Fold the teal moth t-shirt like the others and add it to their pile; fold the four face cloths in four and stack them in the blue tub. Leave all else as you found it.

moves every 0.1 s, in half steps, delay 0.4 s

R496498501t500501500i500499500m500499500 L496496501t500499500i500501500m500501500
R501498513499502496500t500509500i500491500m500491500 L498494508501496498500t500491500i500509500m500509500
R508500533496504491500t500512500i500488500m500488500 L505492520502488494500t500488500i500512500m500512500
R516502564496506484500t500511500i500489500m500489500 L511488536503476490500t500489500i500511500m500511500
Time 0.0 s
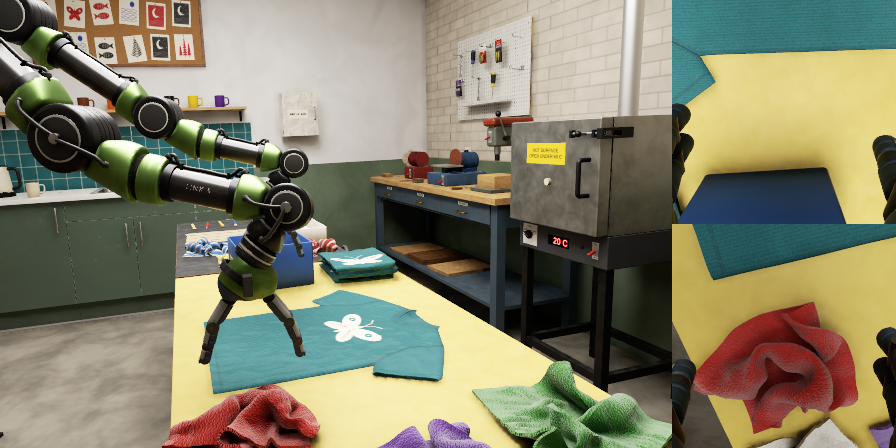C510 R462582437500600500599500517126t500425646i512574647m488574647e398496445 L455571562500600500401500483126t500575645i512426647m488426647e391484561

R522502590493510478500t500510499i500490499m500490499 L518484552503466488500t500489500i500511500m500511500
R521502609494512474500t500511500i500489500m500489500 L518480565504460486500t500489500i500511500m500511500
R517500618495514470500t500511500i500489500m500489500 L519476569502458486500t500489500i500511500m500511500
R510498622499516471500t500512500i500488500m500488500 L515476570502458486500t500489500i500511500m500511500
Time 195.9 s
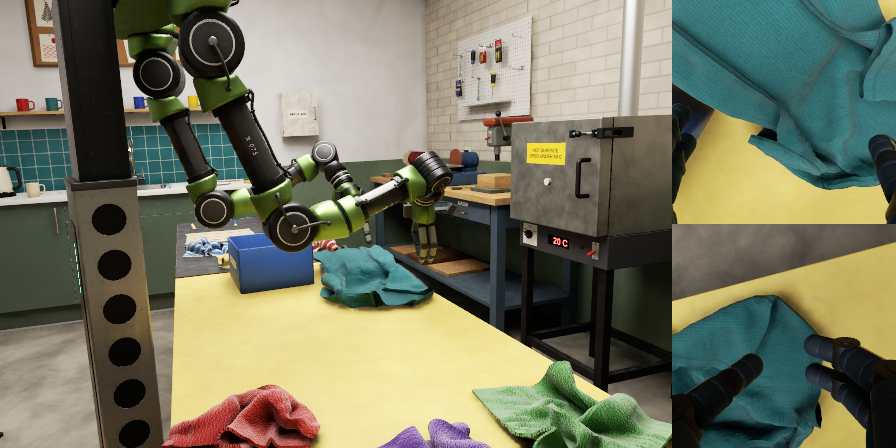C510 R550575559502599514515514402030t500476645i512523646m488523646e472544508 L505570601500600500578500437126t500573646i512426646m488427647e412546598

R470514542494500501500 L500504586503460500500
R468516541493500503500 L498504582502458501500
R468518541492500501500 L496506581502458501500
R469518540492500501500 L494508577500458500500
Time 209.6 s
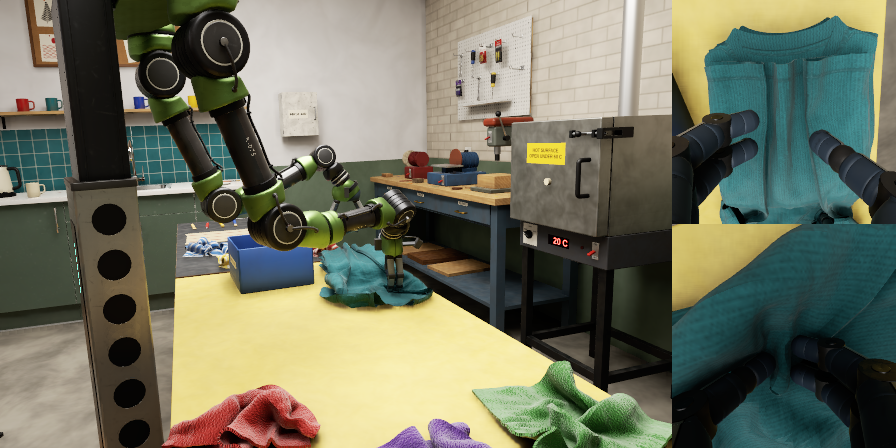C510 R534602582500600500512500401009t500486646i512513647m488511647e465545515 L505572644500600500600500505037t500527645i512474646m488474647e414544608

Rt500502499i500494500
Ri500494499
Rt500506498i500496498m500494497
Rt500516493i500489494m500486493
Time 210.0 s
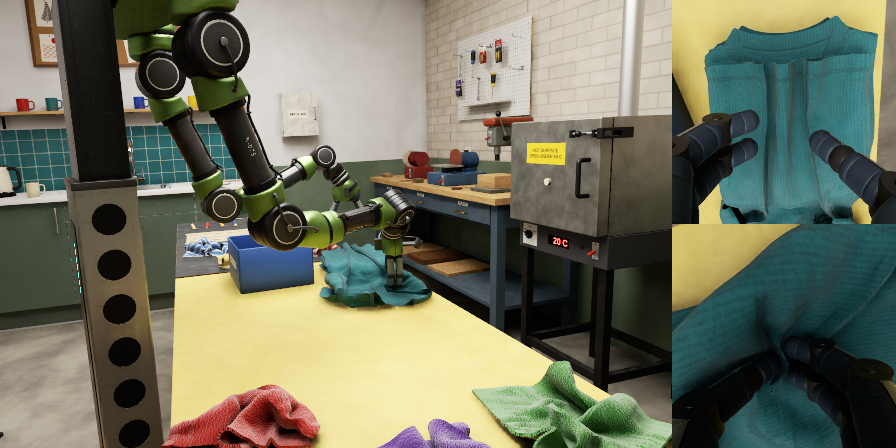C510 R534602583500600500512500401000t500490646i512508647m488506648e465545515 L505572644500600500600500505037t500527645i512474646m488474647e414544608

Rt500525486i500482490m500480488
Rt500529483i500479488m500476486
hold
hold
Rt500526485
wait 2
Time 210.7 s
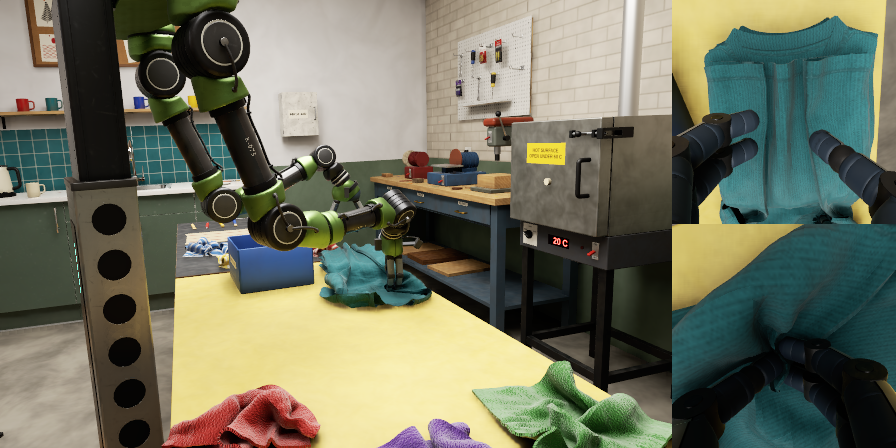C510 R534602582500600500512500401000t500492645i512505646m488504648e465545515 L505572644500600500600500505037t500527645i512474646m488474647e414544608

R497496498
R495492497
R491484496
R489478495
R489472495
R489472495
R492474494
R492478494
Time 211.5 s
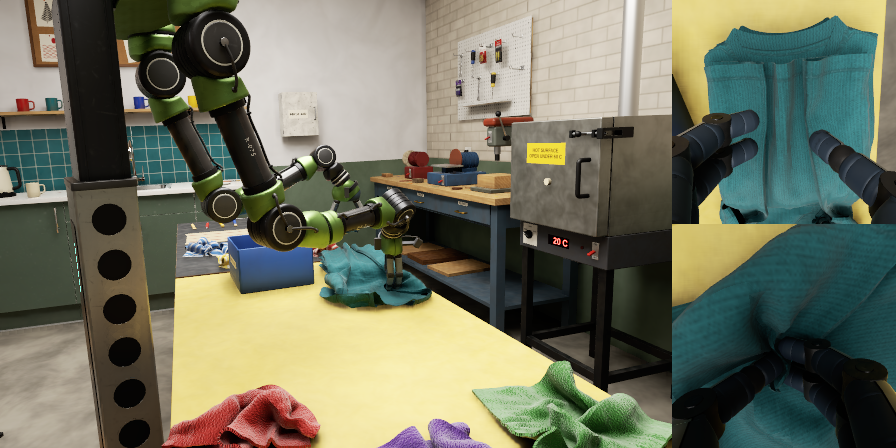C510 R533601582500600500512500401000t500492645i512505646m488504648e464545515 L505572644500600500600500505037t500527645i512474646m488474647e414544608

R493480495
R493486495
hold
R497496498
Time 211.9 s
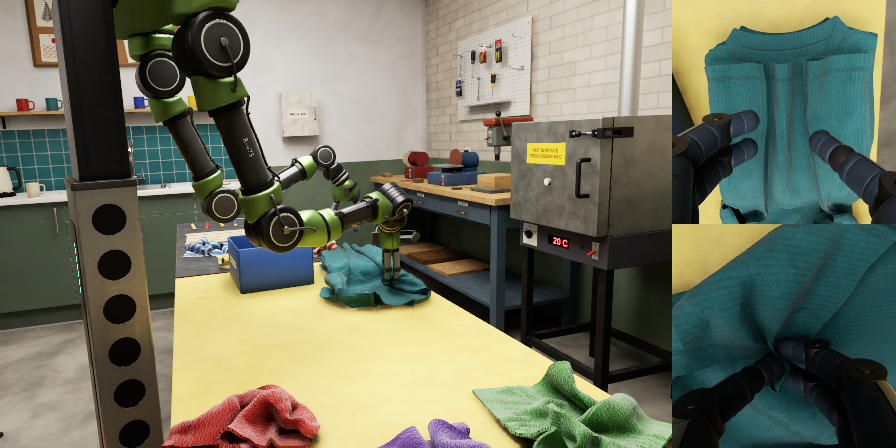C510 R531597581500600500512500401000t500492645i512505646m488504648e463546514 L505572644500600500600500505037t500527645i512474646m488474647e414544608

hold
hold
R492498497
R486496492
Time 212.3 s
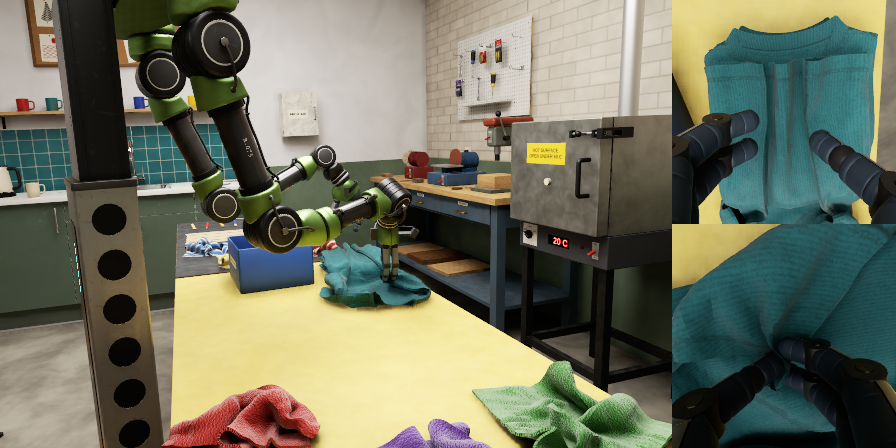C510 R531594581500600500512500401000t500492645i512505646m488504648e462546514 L505572644500600500600500505037t500527645i512474646m488474647e414544608

R477494488
R472492485
R467492484
R466492483
R466494483
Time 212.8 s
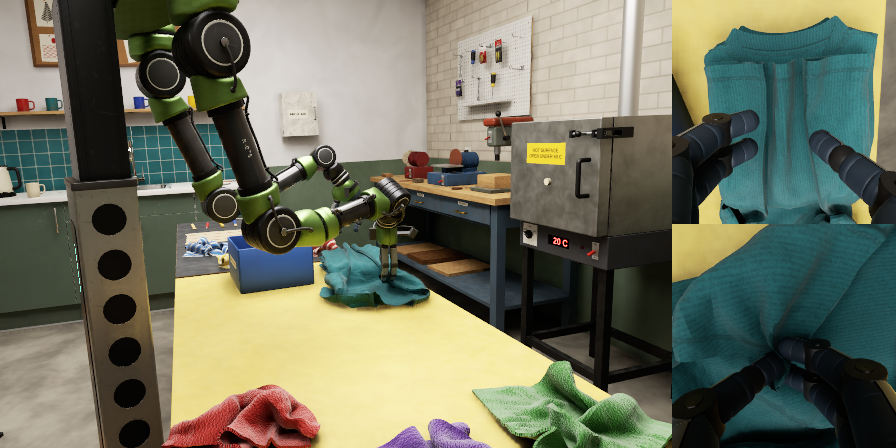C510 R529594580500600500512500401000t500492645i512505646m488504648e460547513 L505572644500600500600500505037t500527645i512474646m488474647e414544608

R467498481
R468504482
R468512482
R469516485
